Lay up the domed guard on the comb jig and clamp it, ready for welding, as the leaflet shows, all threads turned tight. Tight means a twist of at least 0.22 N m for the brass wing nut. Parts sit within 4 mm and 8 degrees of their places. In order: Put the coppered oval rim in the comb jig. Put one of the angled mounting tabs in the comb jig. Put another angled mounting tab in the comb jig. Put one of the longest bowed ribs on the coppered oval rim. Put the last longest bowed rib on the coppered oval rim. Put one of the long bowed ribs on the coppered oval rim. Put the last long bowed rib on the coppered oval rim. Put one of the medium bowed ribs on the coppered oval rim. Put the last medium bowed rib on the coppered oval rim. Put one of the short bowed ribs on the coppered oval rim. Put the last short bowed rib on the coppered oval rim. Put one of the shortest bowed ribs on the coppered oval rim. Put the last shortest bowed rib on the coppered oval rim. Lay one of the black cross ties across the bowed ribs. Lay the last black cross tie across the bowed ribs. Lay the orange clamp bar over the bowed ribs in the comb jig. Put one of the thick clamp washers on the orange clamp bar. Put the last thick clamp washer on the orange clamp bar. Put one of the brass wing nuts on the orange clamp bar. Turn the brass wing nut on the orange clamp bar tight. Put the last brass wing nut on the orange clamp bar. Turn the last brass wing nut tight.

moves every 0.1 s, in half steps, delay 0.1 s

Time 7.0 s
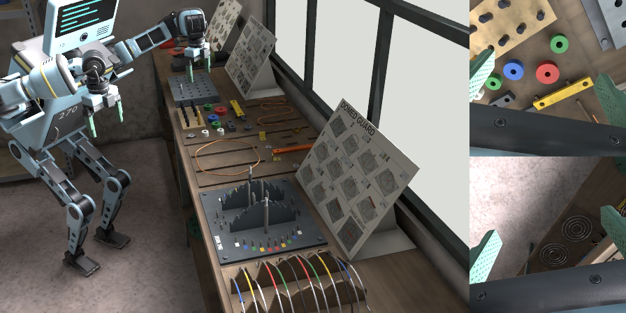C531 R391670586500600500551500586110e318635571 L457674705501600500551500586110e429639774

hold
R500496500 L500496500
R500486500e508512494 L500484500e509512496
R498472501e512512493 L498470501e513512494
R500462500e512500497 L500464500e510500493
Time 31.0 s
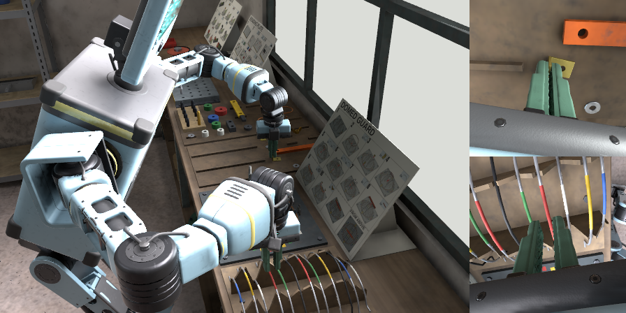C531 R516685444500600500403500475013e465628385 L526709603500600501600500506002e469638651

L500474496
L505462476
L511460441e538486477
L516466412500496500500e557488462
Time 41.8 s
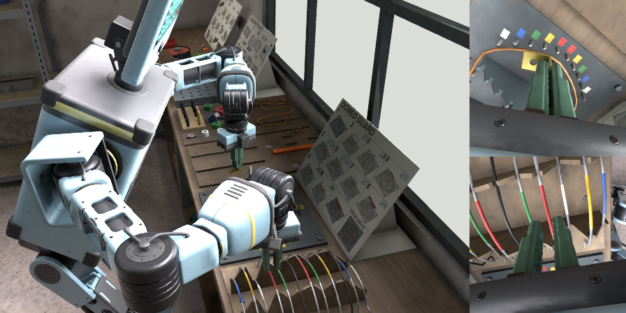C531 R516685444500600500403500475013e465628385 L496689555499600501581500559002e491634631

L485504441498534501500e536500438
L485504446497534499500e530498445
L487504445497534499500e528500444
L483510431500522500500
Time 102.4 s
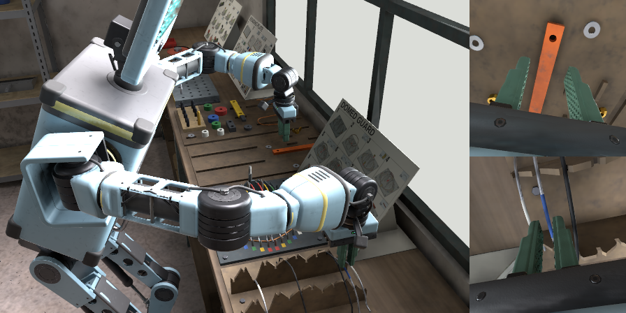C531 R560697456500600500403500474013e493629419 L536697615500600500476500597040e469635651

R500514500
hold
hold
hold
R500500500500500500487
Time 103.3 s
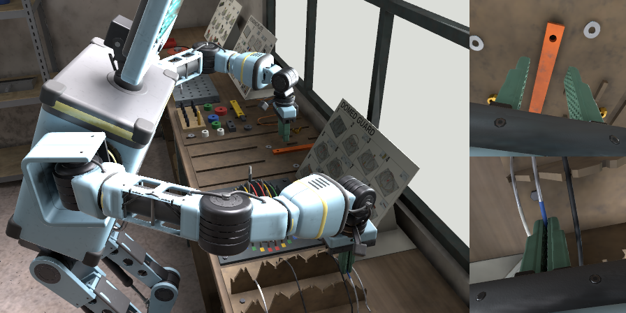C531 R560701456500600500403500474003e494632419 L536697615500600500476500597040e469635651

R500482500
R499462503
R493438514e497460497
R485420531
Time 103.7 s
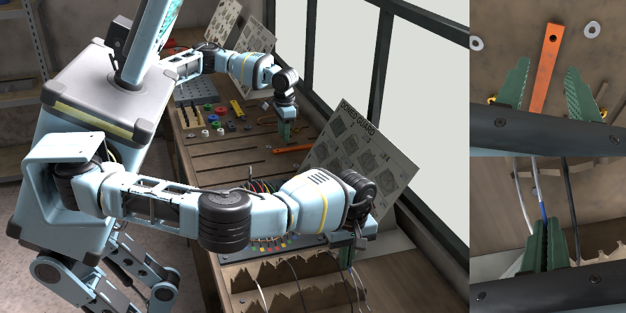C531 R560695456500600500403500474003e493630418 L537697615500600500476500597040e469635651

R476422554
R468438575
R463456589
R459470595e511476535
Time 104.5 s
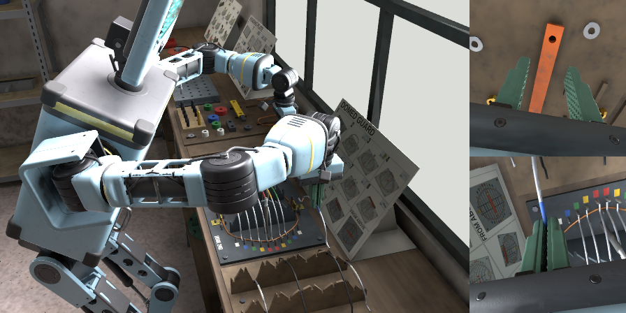C531 R545676491500600500403500474003e496616429 L536697615500600500476500597040e469635651

R456510598
R459510599
R458520597
R459530595e508508573
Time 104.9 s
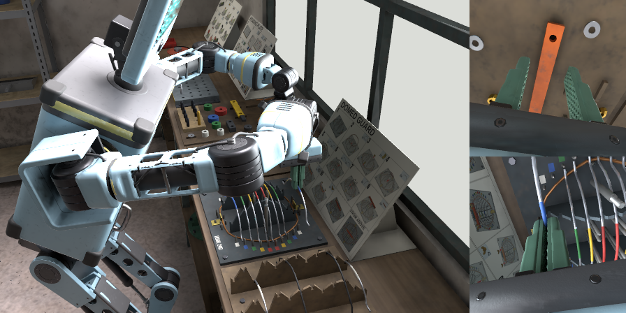C531 R535678512500600500403500474003e499616442 L536697615500600500476500597040e469635651

R464544582
R472558565
R484556538
R494542516
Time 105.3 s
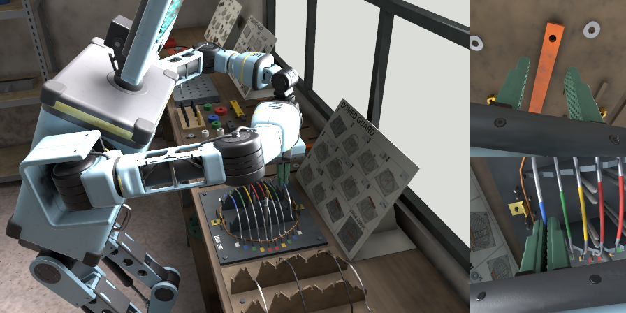C531 R528689529500600500403500474003e500621456 L536697615500600500476500597040e469635651

R499522503
hold
hold
R500500500
R500502500
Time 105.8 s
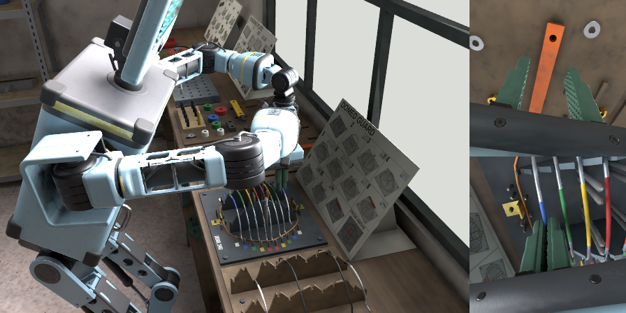C531 R528693530500600500403500474003e501624458 L536697615500600500476500597040e469635651

R500508500
R497516499
R497518499
R499518498
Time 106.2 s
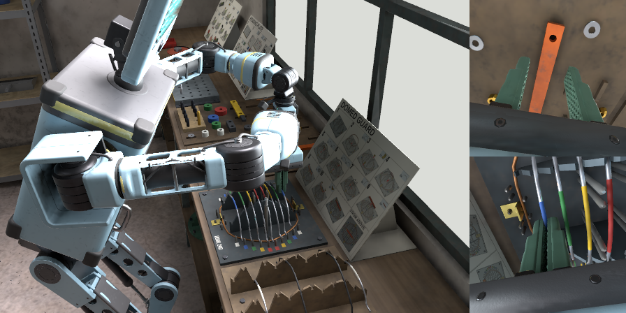C531 R527695530500600500403500474003e501625458 L536697615500600500476500597040e469635651

R502518499
R500516500
R498510501
R498504501
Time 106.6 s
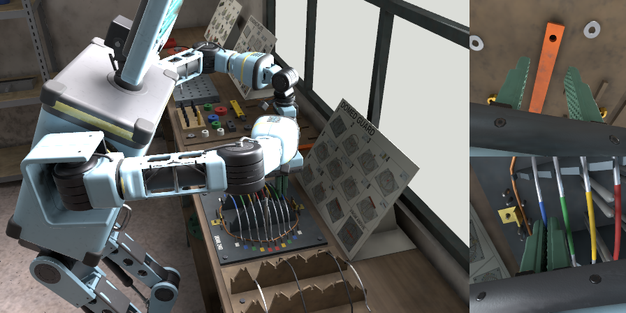C531 R527699529500600500403500475003e501628458 L537697615500600500476500597040e469635651

hold
hold
R499500498498500501510
hold
hold
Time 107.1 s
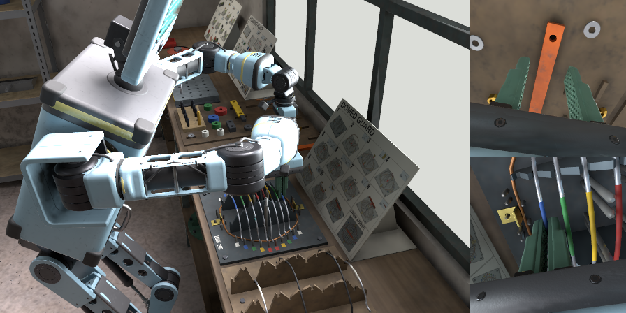C531 R527699529500600500403500475011e501628459 L536697615500600500476500597040e469635651

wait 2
R501498502
R503492501
R503478501e498484496
R500462496e499474492
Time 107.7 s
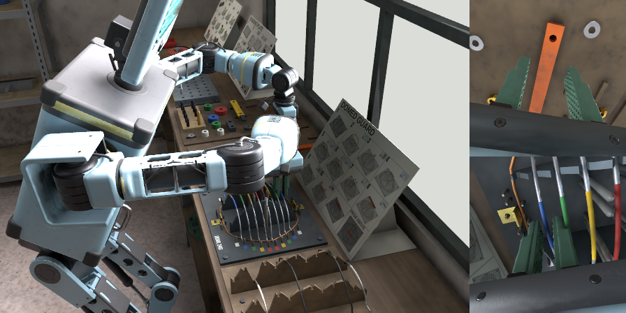C531 R527698530500600499403500474013e501628459 L536697615500600500476500597040e469635651

R496442480e498464475
R492428462e496456456
R487434436e492458427
R481454412e487466407
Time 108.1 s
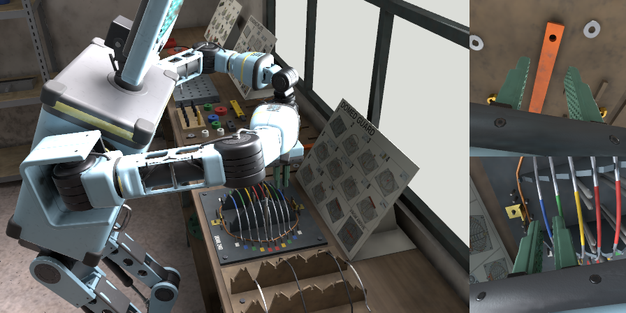C531 R527687525500600499403500475013e500620454 L537697615500600500476500597040e469635651

R478472400e482474399
R476486397e476488397
R477494394500500500500e470494397
R477500394e465498400
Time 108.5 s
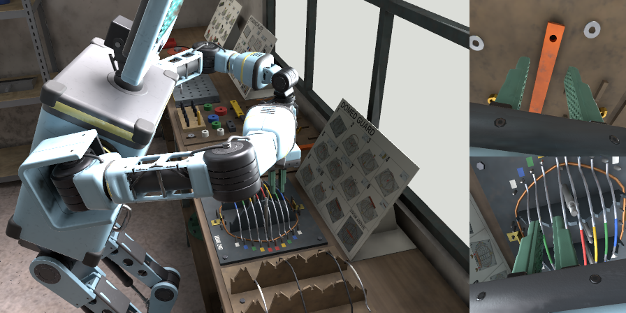C531 R522679505500600500403500475013e497614433 L537697615500600500476500597040e469635651

R479500393e458500405
R479502393e451504408
R477502394e446506412
R477504394e438506414
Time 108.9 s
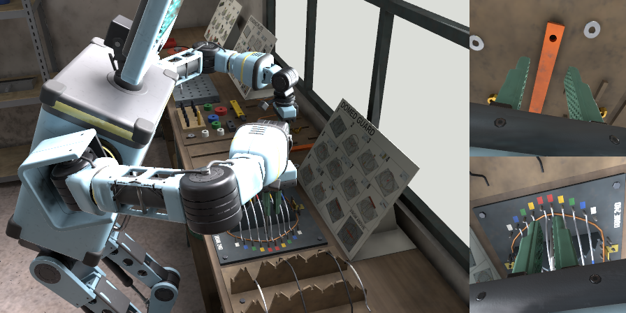C531 R518679481501600500403501475013e487614411 L537697615500600500476500597040e469635651

R477506394
R477510394
R479518398 L500500500
R480526406
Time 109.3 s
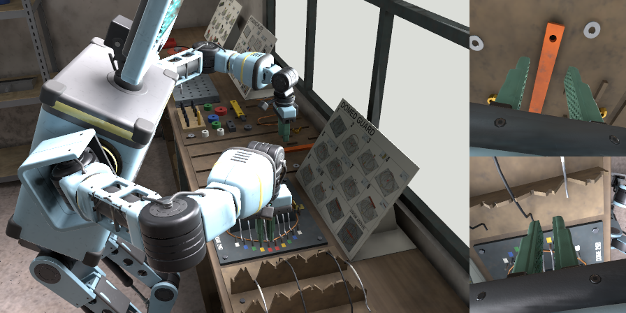C531 R513680458501600500403501475013e473617392 L536697615500600500476500597040e469635651

R485534432498502501500e453516464
R491538460
R497538484
R500542496
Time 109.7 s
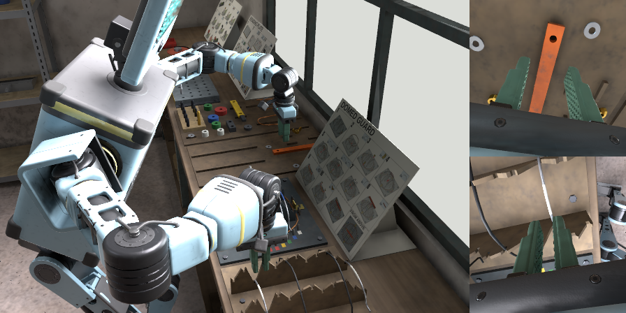C531 R510687443500600500403500475013e462621383 L536697615500600500476500597040e469635651

R502550499
R500558500
R500554500
R500542500
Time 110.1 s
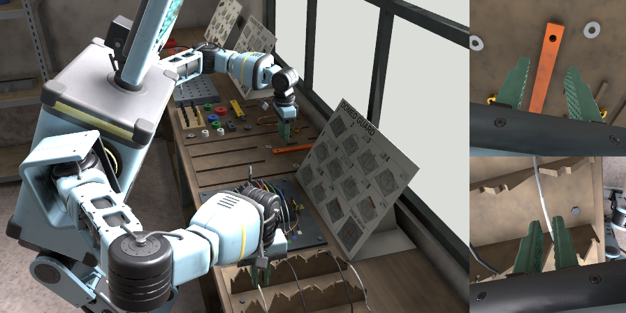C531 R509698442500600499403500475013e463626384 L536697615500600500476500597040e469635651

R500524500
hold
hold
hold
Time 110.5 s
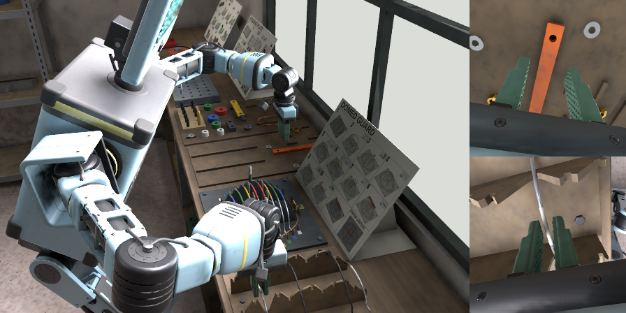C531 R509704442500600499403500475013e463629384 L536697615500600500476500597040e469635651

R501500502
R502502504
hold
hold
R500500500500500500487
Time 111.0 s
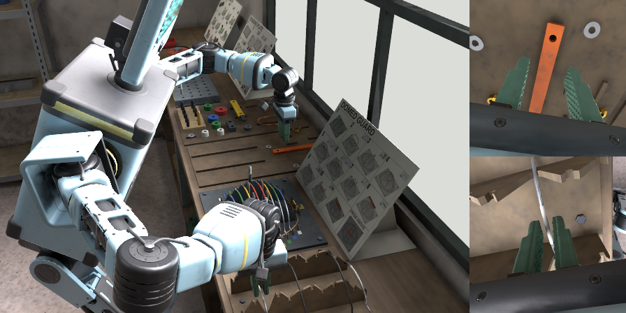C531 R510704443500600499403500475013e464629384 L536697615500600500476500597040e469635651

hold
hold
hold
R500498500
R500486500e501488502
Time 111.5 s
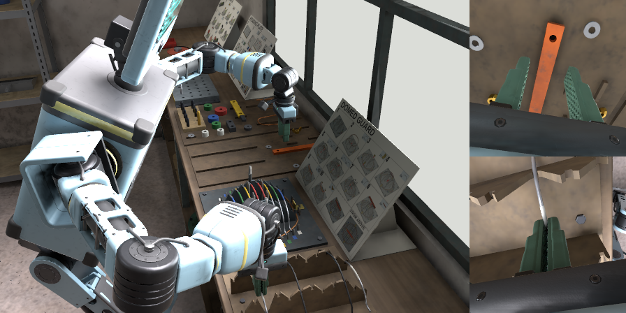C531 R510704443500600499403500475003e464629384 L536697615500600500476500597040e469635651

R501468502
R497446512
R492432526
R487440554
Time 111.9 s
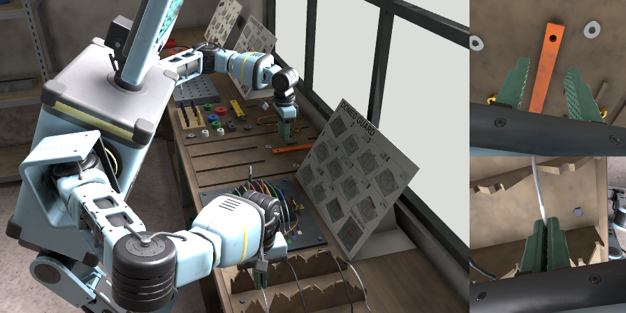C531 R509698444500600499403500475003e463626384 L536697615500600500476500597040e469635651

R478460580e544472535
R473480593e557478549
R473490597e558482553
R473496597503498501500e560490561
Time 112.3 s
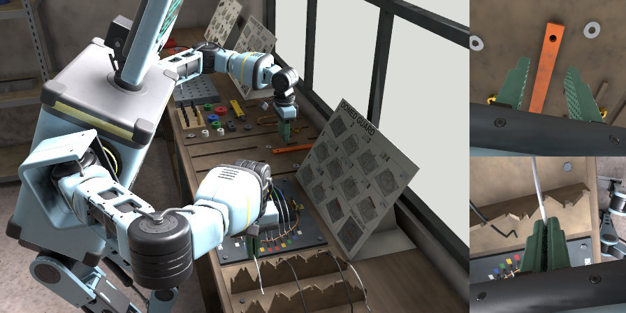C531 R505688459500600499403500475003e472620391 L536697615500600500476500597040e469635651

R476498598e560494566
R473502597e558498573
R473500597e555494581
R474500599e551494587
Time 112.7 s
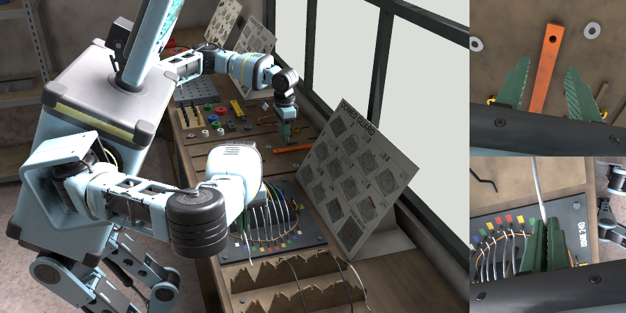C531 R499688480500600499403500475003e485618406 L536697615500600500476500597040e469635651

R473506597e547498591
R473508597e541502598
R472514595e535508594
R476520589e527512591
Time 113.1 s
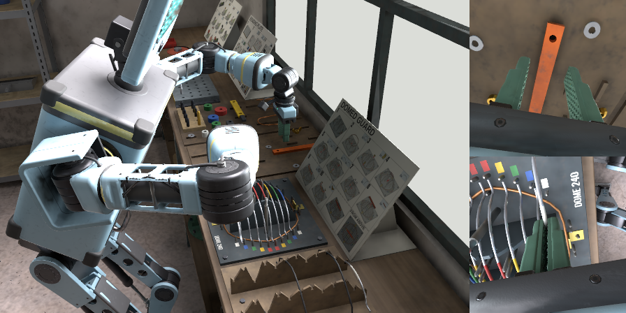C531 R493689502500600499403500475003e495618426 L536697615500600500476500597040e469635651

R479528577
R487532550
R493530525
R497518508
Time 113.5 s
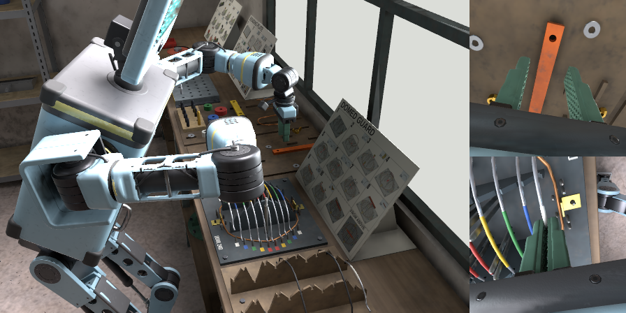C531 R489694518500600500403500475003e500621444 L536697615500600500476500597040e469635651

hold
hold
hold
R503506501
R503514503501498497500
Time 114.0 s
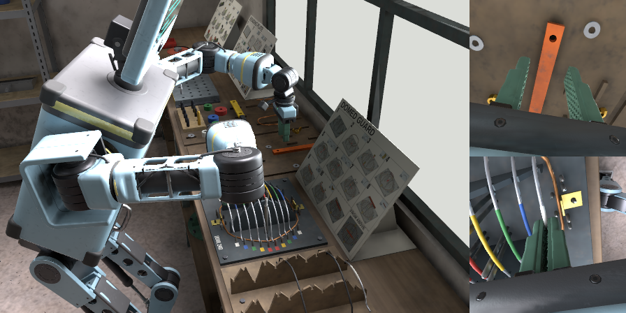C531 R488697519500600500403500475003e500623445 L536697615500600500476500597040e469635651

R502520504
R501520502
R500518500
R500516500
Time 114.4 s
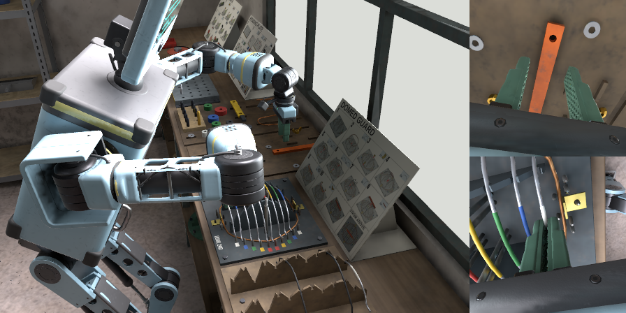C531 R489700520501600501404501474003e501625446 L536697615500600500476500597040e469635651

R500510500
hold
hold
R500502500500500500510
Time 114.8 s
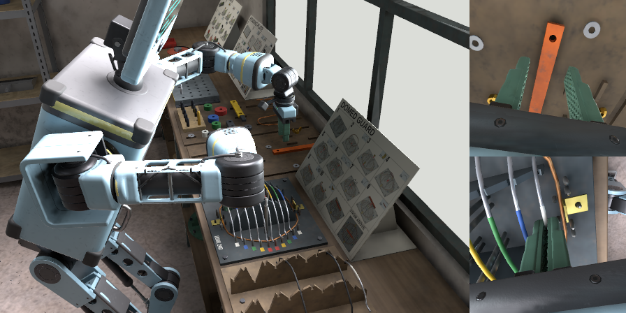C531 R489702520501600501404501474003e501626446 L536697615500600500476500597040e469635651

hold
hold
hold
R500498500
R499496498
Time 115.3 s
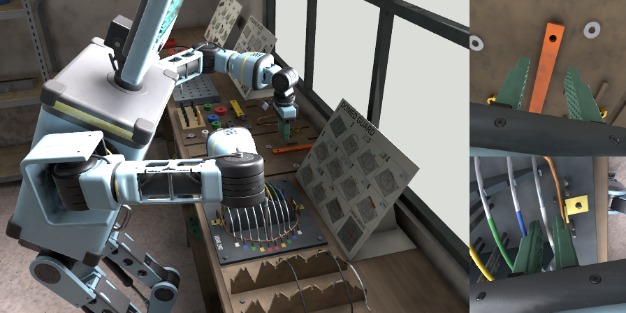C531 R489703520501600501403501474013e501627446 L536697615500600500476500597040e469635651

R497486499
R497470499
R507450495e496464491
R518428486
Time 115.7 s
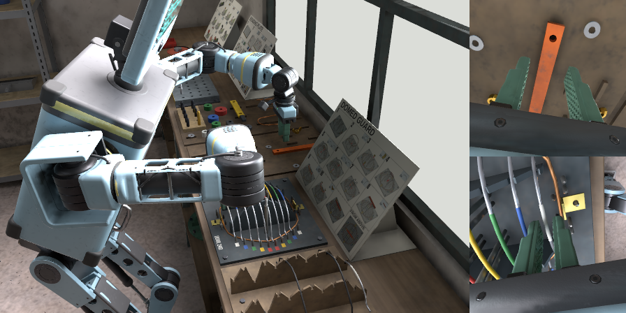C531 R488699519501600501403501474013e500625445 L536697615500600500476500597040e469635651

R535422471
R556432453
R573452442
R579470437e482492440
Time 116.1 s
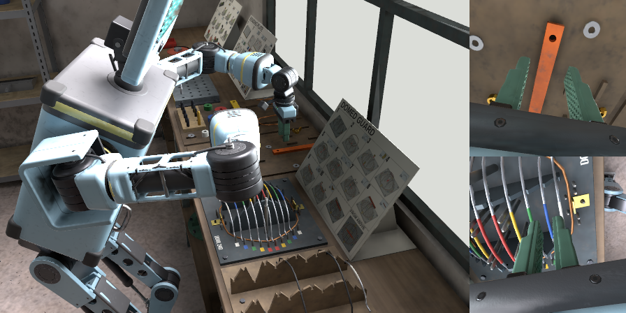C531 R496684513501600501404501474013e498616437 L536697615500600500476500597040e469635651

R582484433498502501500e483498446
R586494432e483500453
R586500432
R584500432
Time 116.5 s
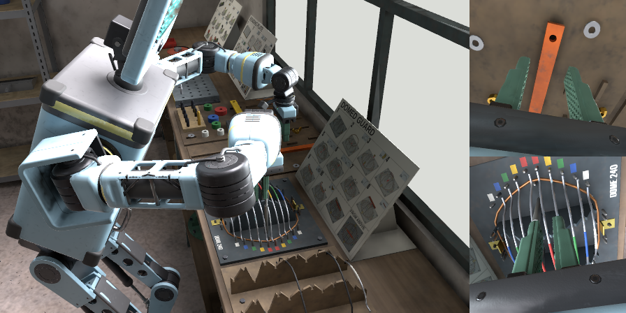C531 R514680499501600500403501475013e494615424 L536697615500600500476500597040e469635651

R583500431
R583500431
R584502432e494504487
R584502432
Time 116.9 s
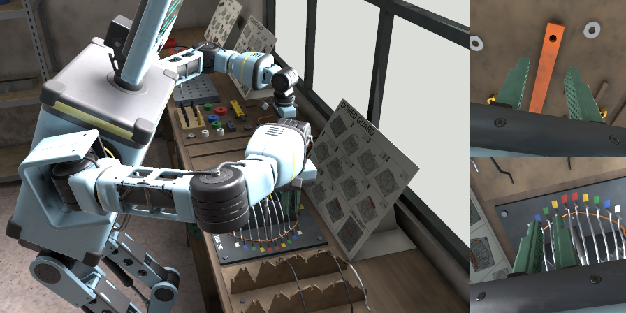C531 R532680484500600500403500475013e492618418 L536697615500600500476500597040e469635651

R586504432500502500500
R584508432
R583514435
R581520436
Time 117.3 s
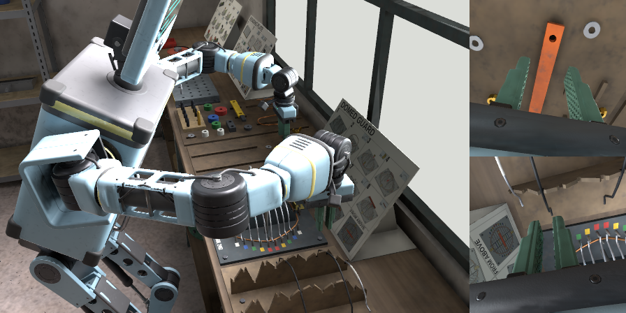C531 R551681469500600501403500475013e493621418 L536697615500600500476500597040e469635651

R566530447
R545536467
R525540482e507514516
R511540495e504514509
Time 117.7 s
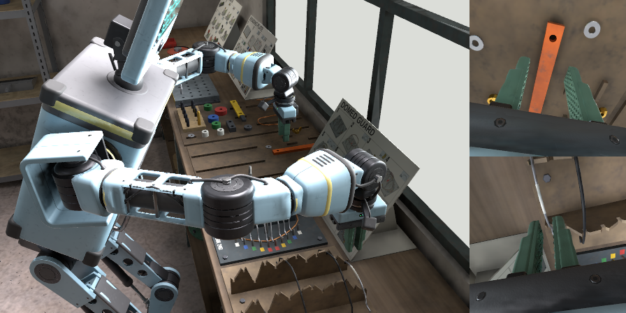C531 R565687457500600500403500475013e495627424 L537697615500600500476500597040e469635651

R503544501
R501556502
R500558500
R500550500
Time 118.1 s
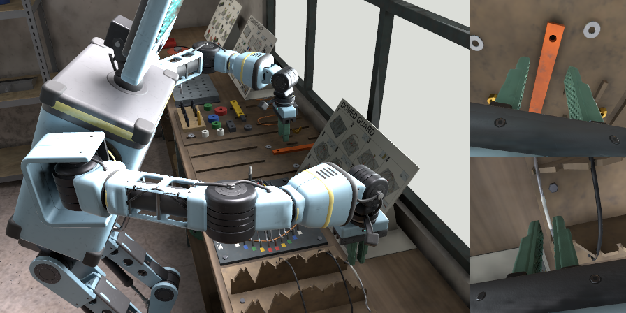C531 R566697457500600500403500475013e496631425 L536697615500600500476500597040e469635651

R500534500
hold
R500502500
hold
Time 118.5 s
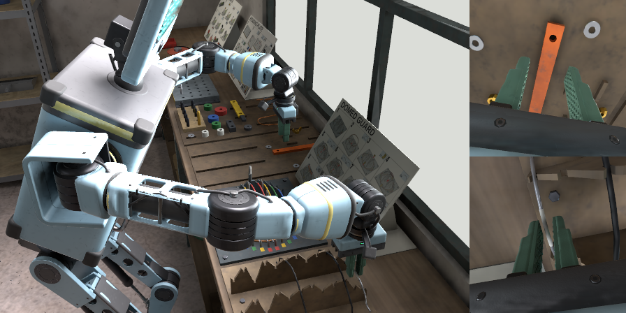C531 R566705457500600500403500475013e496636426 L536697615500600500476500597040e469635651

hold
R501500502
R503502503
hold
hold
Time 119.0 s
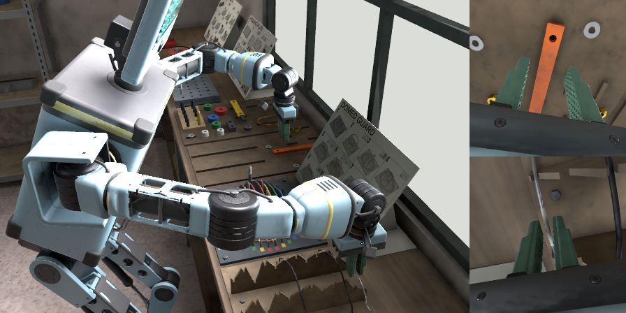C531 R567705457500600500403500475013e497636427 L536697615500600500476500597040e469635651

hold
R500500500500500500487
hold
hold
hold
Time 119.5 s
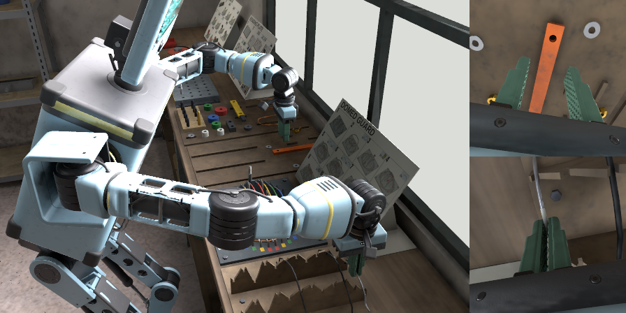C531 R567705457500600500403500475003e497636427 L536697615500600500476500597040e469635651

R498492501
R498476501
R495456509
R489440525e498458496
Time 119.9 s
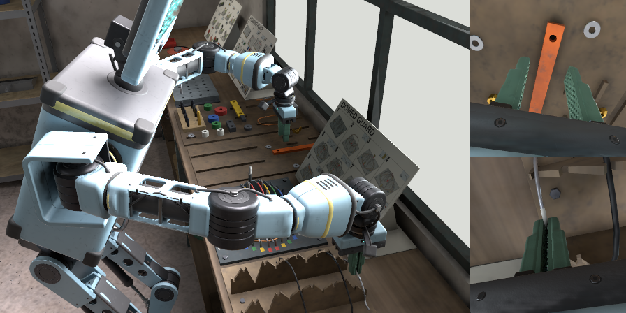C531 R567703457500600500403500475003e496635426 L537697615500600500476500597040e469635651

R479438546e501456502
R469450568
R461470585
R459484590
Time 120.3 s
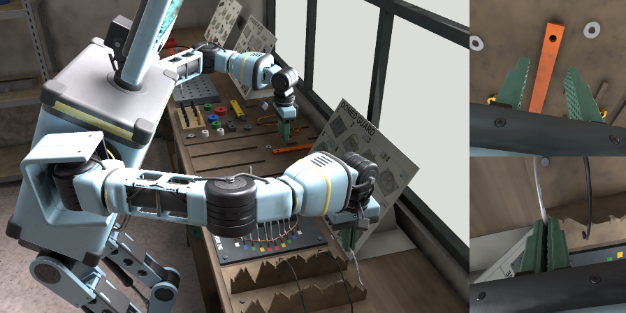C531 R562691467501600500403501475003e496627426 L536697615500600500476500597040e469635651

R457494591
R458498593501498502500e510490537
R458500593
R458500593
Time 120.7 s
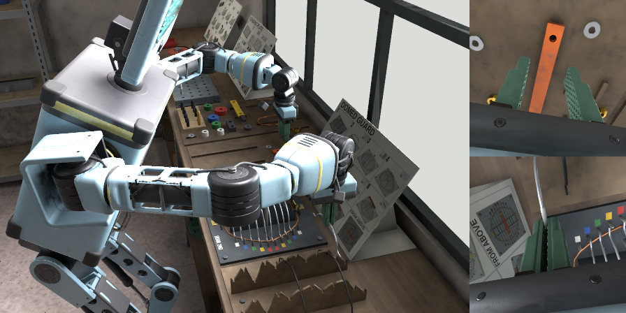C531 R553688487500600500403500475003e498625432 L536697615500600500476500597040e469635651

R457502591
R457504591
R457506591e509500560
R457510591e507500565
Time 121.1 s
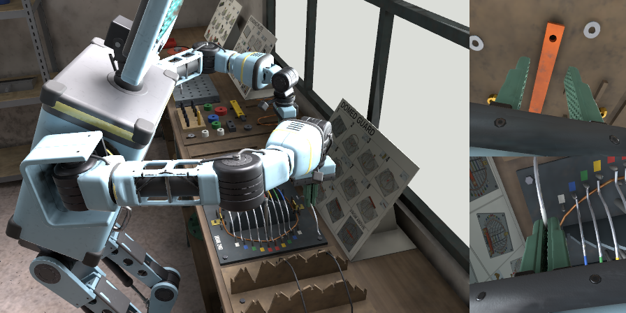C531 R543689507500600500403500475003e500625443 L536697615500600500476500597040e469635651

R460516588e504502568
R465524579500500500500
R472530560
R483530536
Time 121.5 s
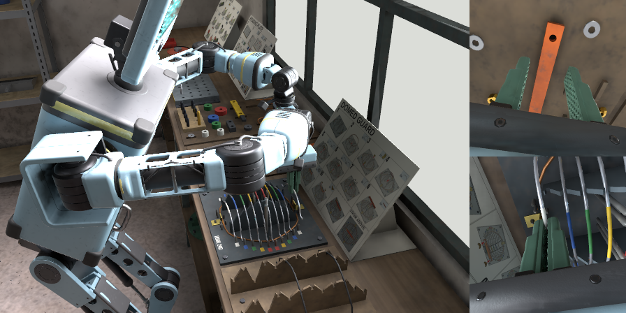C531 R535692526500600500403500475003e501626457 L536697615500600500476500597040e469635651

R492524517
hold
hold
hold
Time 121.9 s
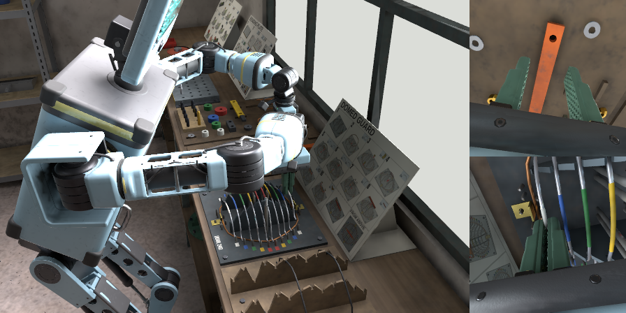C531 R532697531500600500403500475003e501629461 L536697615500600500476500597040e469635651

R500504500500500496500
R499510498502500490500
R499514498502500490500
R499516498501500493500
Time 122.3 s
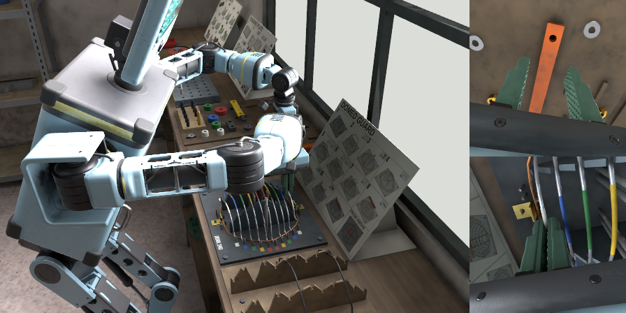C531 R532698531503600501403503475003e501629460 L536697615500600500476500597040e469635651

R500520500
R500520500
R500514500
hold
